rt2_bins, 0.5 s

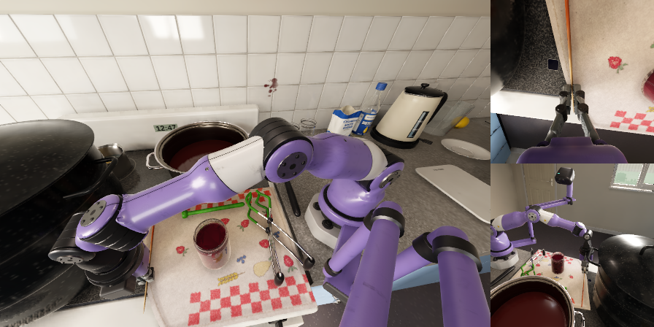R 277 373 935, 10 -1 -99, -58 -81 -5, 2. Camera 51 332 1330, 46 -61 -65, -80 -60 0

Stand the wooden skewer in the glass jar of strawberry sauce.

0 120 127 159 135 132 118 255
